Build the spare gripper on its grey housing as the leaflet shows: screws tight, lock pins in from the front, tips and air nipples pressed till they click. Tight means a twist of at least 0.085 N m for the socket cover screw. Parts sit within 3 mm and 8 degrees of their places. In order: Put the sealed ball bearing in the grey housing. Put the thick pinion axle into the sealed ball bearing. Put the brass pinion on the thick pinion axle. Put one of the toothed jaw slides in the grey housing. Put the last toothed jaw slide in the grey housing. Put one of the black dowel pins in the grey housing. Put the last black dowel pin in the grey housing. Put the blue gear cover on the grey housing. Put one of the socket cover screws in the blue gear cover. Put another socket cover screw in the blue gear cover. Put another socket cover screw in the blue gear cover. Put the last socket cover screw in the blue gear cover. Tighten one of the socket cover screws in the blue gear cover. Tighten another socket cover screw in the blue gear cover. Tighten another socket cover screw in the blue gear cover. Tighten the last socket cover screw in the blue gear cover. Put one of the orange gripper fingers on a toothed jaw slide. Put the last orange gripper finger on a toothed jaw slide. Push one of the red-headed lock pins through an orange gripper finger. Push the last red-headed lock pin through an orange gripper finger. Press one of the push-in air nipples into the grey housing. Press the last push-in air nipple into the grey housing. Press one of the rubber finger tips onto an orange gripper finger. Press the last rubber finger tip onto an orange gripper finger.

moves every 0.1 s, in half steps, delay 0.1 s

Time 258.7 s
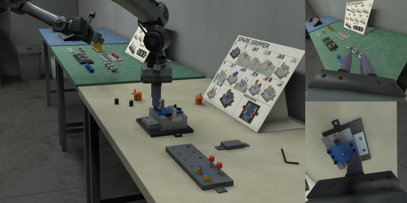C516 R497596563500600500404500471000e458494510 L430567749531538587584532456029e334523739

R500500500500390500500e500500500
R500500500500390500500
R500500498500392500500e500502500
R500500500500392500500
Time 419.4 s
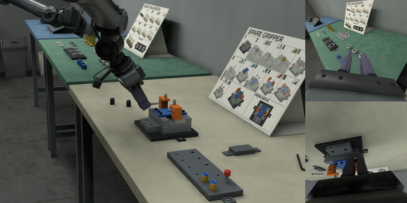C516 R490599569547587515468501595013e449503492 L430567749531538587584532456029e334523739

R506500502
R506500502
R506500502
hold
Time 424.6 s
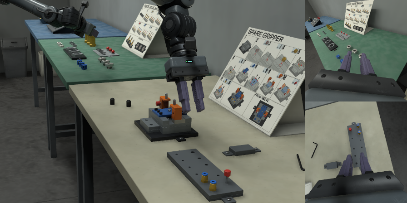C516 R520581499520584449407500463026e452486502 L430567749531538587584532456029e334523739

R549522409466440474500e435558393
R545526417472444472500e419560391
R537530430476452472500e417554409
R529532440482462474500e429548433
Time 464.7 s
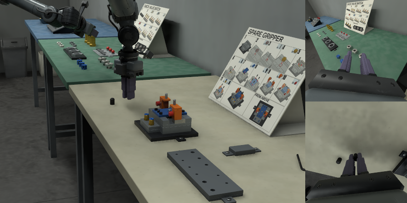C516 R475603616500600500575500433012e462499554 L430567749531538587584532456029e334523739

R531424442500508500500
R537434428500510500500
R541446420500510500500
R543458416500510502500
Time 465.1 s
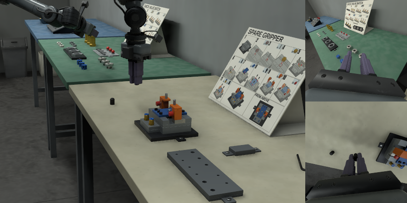C516 R482588602501600501570500429012e461488540 L430567749531538587584532456029e334523739

R547466411498512500500
R549476409498512500500
R549482407500512500500e485488438
R549490405500512500500
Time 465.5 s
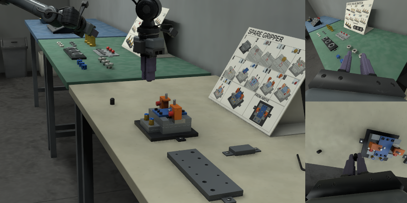C516 R493581583501600500564500423012e459484524 L430567749531538587584532456029e334523739

R549496407500510500500
R547504411500510500500
R545508419500510498500
R537512434500508498500
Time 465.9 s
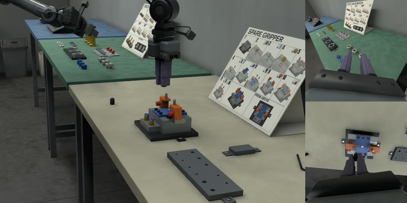C516 R503581563500600501557501418012e456484513 L430567749531538587584532456029e334523739

R527516448
R518516466498502500500
R510514480498502500500e502522492
R504508492e500516492
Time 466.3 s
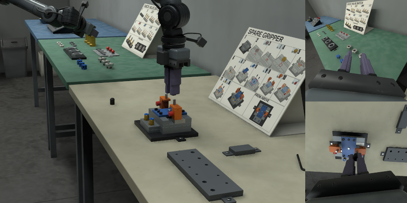C516 R509584553501600500555500416012e455487508 L430567749531538587584532456029e334523739

R502504496
hold
hold
hold
R500504500
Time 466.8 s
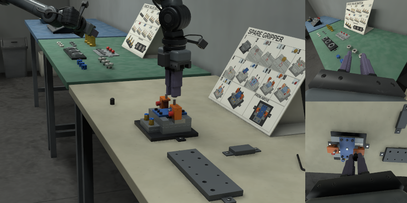C516 R509584552501600500554500416014e455489507 L430567749531538587584532456029e334523739

R502508502
R502510502500508502500
R500508502502516500500
R500506500502522500500
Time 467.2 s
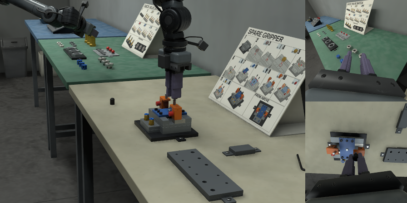C516 R509586552500600500552500415015e456490508 L430567749531538587584532456029e334523739

R498506500500524500500
R500506502500522500500
R500508500500516500500
R500506500500510500500
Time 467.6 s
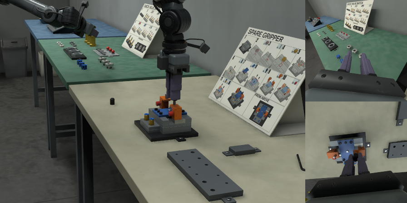C516 R509587552501600501537501407015e456491507 L430567749531538587584532456029e334523739

R500502500500506500500
hold
R500500500
hold
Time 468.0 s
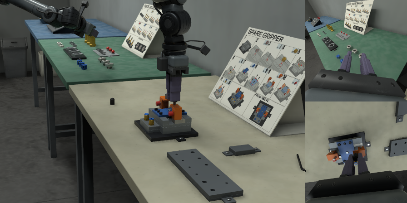C516 R509588552501600501532501405015e456492507 L430567749531538587584532456029e334523739

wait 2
R500506500
R500510500
R500512500
R500510500
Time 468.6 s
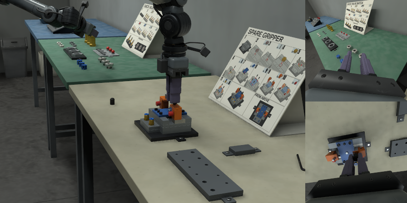C516 R509589552501600501533501405015e456493508 L430567749531538587584532456029e334523739

R498512500
R496518500
R494524500
R494526502
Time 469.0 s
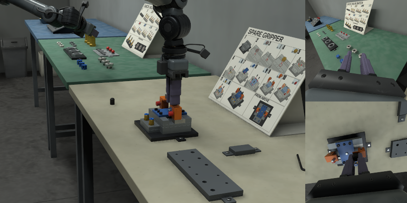C516 R509591553501600501532501405015e456493508 L430567749531538587584532456029e334523739

R494528500498500500500
R494524500
R494516500
R496506500
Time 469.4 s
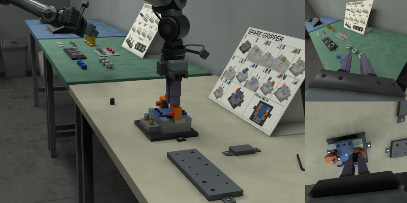C516 R509591553502600500532499405015e457494508 L430567749531538587584532456029e334523739

R498498500
R500492500
R502490500
R502490500
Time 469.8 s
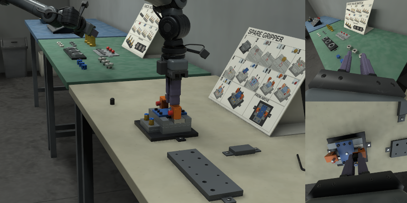C516 R509591553501600500533500405015e457494508 L430567749531538587584532456029e334524739

hold
hold
R502496500500500500510
R502500500500500500509
hold
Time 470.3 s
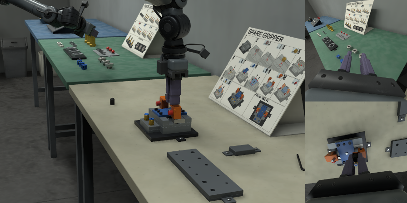C516 R509590552501600501533500405015e456494508 L429567749531538587584532456029e334523739

hold
hold
hold
hold
hold
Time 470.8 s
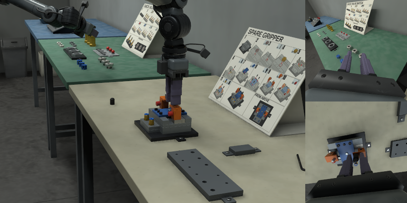C516 R509590553501600500533500405024e457493508 L430567749531538587584532456029e334523739

R500486500500500500505
R498470504
R486460522500492500500
R468462542500482500500e498472508
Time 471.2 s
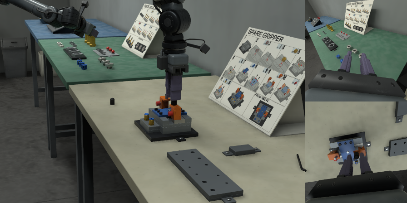C516 R509586553501600501533500406024e456492507 L430567749531538587584532456029e334523739

R453472567500476500500e500472516
R443484579500472502500
R439492587500470502500
R441498587500470500500
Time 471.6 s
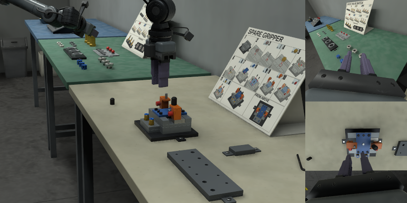C516 R498581568501600501551500414029e456487511 L430567749531538587584532456029e334523739

R439504587500472500500
R439508587500472500500
R439512587500472502500e513496564
R441516587500474502500
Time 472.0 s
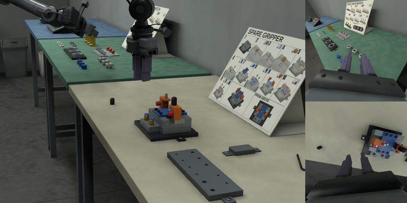C516 R485582587501600500568500427029e459486521 L430567749531538587584532456029e334523739

R441522585500474500500
R441528583500474500500
R443534581500476500500
R447540579500476500500
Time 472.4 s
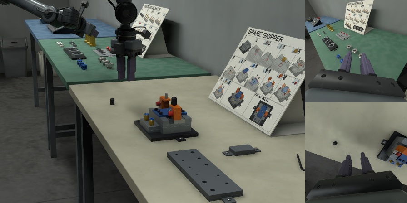C516 R472587606500600500581500442029e461488537 L430567749531538587584532456029e334523739

R453548571500478500500
R459554558500482500500e497528564
R468554542500488500500e495528554
R480546528
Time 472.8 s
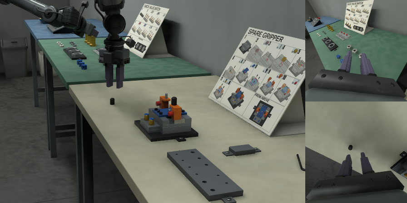C516 R462598620500600500589500455029e461494554 L430567749531538587584532456029e334523739

R488536516
R494524508
R498512504502500500500
R500506502
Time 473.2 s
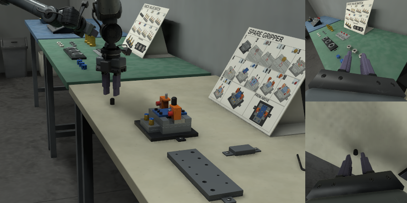C516 R459605624500600500590500456029e460499560 L430567749531538587584532456029e334523739

hold
hold
hold
R500508500
R500518500
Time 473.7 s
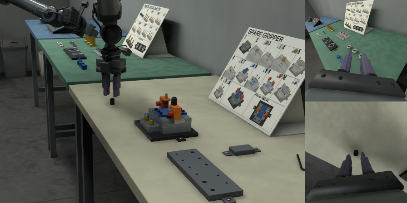C516 R459605624500600500590500456029e461499559 L430567749531538587584532456029e334523739

R500526500
R502526502
R500522500
R500514500
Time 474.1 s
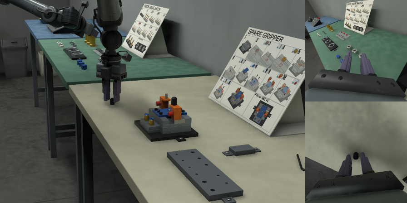C516 R460611624500600500590500456029e461503560 L430567749531538587584532456029e334523739

R502508500
hold
hold
hold
R500500500500500500471
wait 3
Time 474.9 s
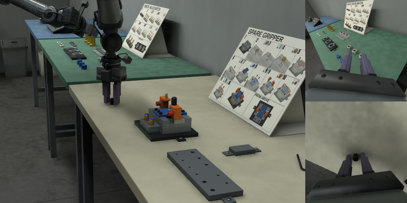C516 R460612624500600500590500456029e460504561 L430567749531538587584532456029e334523739

hold
hold
hold
hold
hold
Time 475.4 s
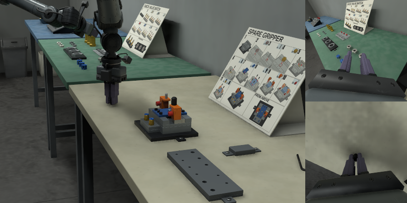C516 R460612624500600500590500456012e460504561 L430567749531538587584532456029e334523739

hold
R500486498
R502468496
R510450488500502500500
R518438478500504500500
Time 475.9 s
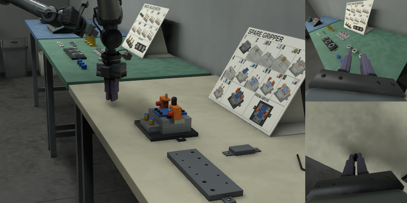C516 R460608623500600501590500456012e461502560 L430567749531538587584532456029e334523739

R532430464500508500500
R541432448498510502500
R549442437498512502500
R555452431500512500500e499466432
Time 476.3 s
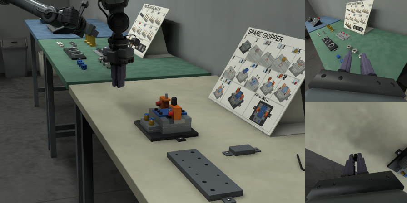C516 R468593614500600500587500450012e462493549 L430567749531538587584532456029e334523739

R557462427500512500500e495468434
R559470427500512500500
R561478425500512500500
R563482423500514500500
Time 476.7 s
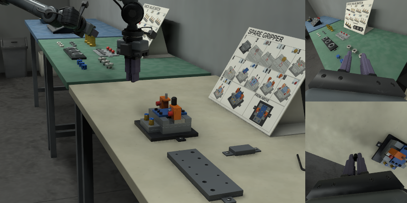C516 R480585598500600501582500442012e461487535 L430567749531538587584532456029e334523739

R563488421498514500500
R563492421498512500500
R559496427500512500500
R553502435500510500500
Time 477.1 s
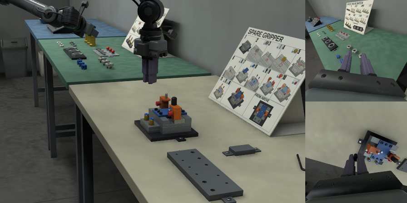C516 R494583581500600500576500435012e459486523 L430567749531538587584532456029e334523739

R543506446500508500500
R534506458500506498500
R524508472500504498500
R516508482
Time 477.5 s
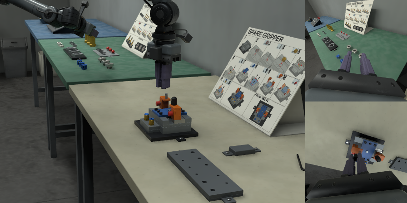C516 R503584570500600500572500430012e458488517 L430567749531538587584532456029e334523739

R508504492
R502502498
hold
hold
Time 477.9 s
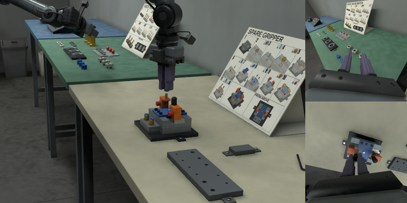C516 R505585568500600500571500430014e458488517 L430567749531538587584532456029e334523739

R500500500
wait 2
R500502502
R500506502e502496508
R500508502500508500500
R500508500500516500500
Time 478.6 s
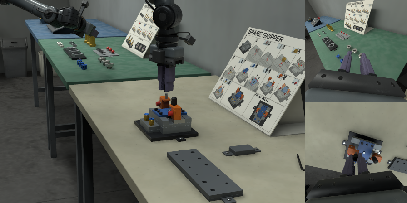C516 R505585569500600500571500430015e459488517 L430567749531538587584532456029e334523739

R500508500500522500500
R500506500500524500500
R500506500500520500500
R500508500500516500500
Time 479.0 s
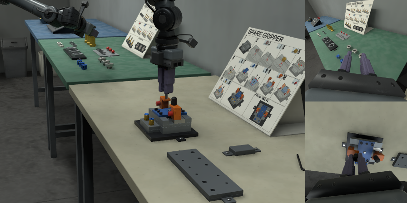C516 R505587569500600500560500420015e459489517 L430567749531538587584532456029e334523739

R498508502500510500500
R498510502500506500500
hold
hold
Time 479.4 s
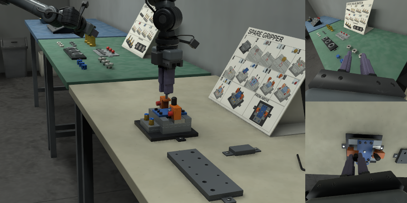C516 R505587569500600500553500415015e459490517 L430567749531538587584532456029e334523739

R498504502
R500494500500498500500
R500494498500492500500
R500498496500488500500
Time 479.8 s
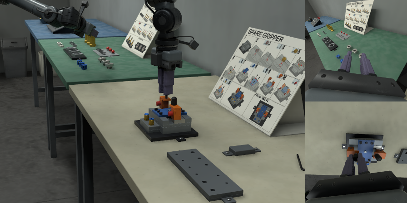C516 R504587569500600500553500415015e459490517 L430567749531538587584532456029e334523739

R502500498500486500500
R504500500500484500500
R504500502500484500500
R502500504500484500500
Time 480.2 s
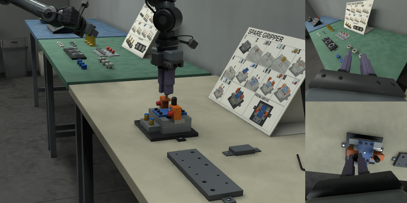C516 R505587568500600500562500421015e459490517 L430567749531538587584532456029e334523739

R500500504500484500500
R498498502500486500500
R496500502500498500500
R496500500500510500500
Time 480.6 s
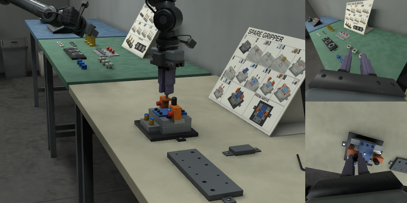C516 R505587569500600500570500429015e459489518 L430567749531538587584532456029e334523739

R496500498500514500500
R498500496500516500500
R500500496500516500500
R502500498500516500500
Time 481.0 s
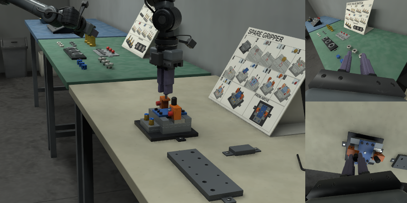C516 R504587569500600500563500423015e459490517 L430567749531538587584532456029e334523739

R502500500500516500500
R502502502500514500500
R500504502500508500500
R500506502
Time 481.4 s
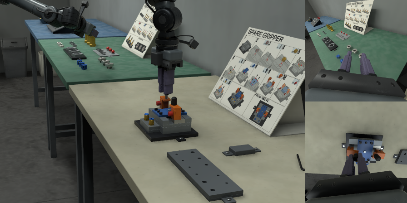C516 R505587569500600500554500416015e459491517 L430567749531538587584532456029e334523739

hold
hold
R500500500
hold
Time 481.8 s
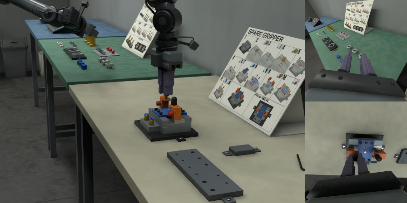C516 R504588569500600500553500415015e459491517 L430567749531538587584532456029e334523739

hold
R500504500
R500510500
R500512500
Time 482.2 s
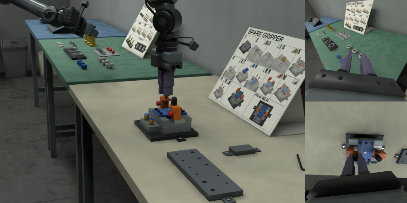C516 R504589569500600500553500415015e459491517 L430567749531538587584532456029e334523739

R500510500
R498514500
R496518500
R494522500
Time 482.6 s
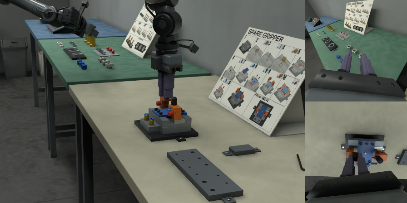C516 R505590569500600500553500415015e460492517 L430567749531538587584532456029e334523739

R492526500
hold
hold
R494516500
R496508500
